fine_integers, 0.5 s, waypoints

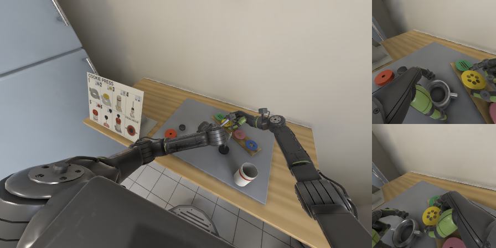R 607 -6 68, -32 73 -61, 92 40 0, 36, tips 15 13 124, 15 83 126, 6 44 72, -10 40 64, -22 39 58. L 523 63 45, 39 -27 -88, -51 -86 4, 95, tips 15 8 124, 24 -100 126, 7 -103 126, -10 -42 58, -22 -41 53. Base. Camera 96 29 591, 60 26 -76, 39 -92 0
60723,-645,6816,-12578,-19223,-6201,3586,1546,1255,12448,1513,8328,12570,623,4352,7195,-967,3992,6434,-2163,3908,5800,52271,6317,4460,28009,-7469,6824,9477,1515,808,12387,2415,-10005,12559,650,-10334,12569,-1031,-4154,5811,-2219,-4084,5295,0,0,0

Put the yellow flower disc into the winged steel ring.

55686,3653,7228,-9020,-20705,-4447,3407,1545,1323,12437,1523,8251,12572,620,4346,7245,-971,3999,6426,-2136,3907,5822,49863,8046,9057,26862,-8053,8145,9600,1522,1050,12329,2355,-10284,12477,651,-10323,12502,-1028,-4103,6426,-2129,-3869,5818,-1,-9,2
